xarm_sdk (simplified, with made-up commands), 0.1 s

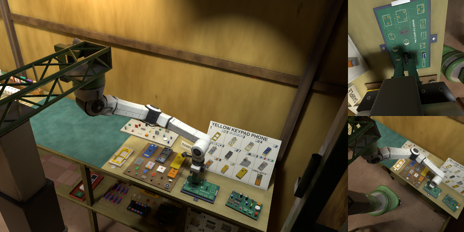R 563 -478 912, 0 0 -100, -100 -4 0, 15. Base. Camera -507 -770 2084, 76 32 -57, 43 -90 7
arm.set_servo_cartesian([562.7, -477.5, 911.6, -179.8, 0.0, -87.5])
arm.set_gripper_position(137)
base.move(0.0, 0.0, 0.0)

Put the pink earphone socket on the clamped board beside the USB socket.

arm.set_servo_cartesian([580.7, -435.7, 930.1, -179.8, 0.0, -87.5])
arm.set_gripper_position(219)
base.move(0.0, 0.1, 0.0)
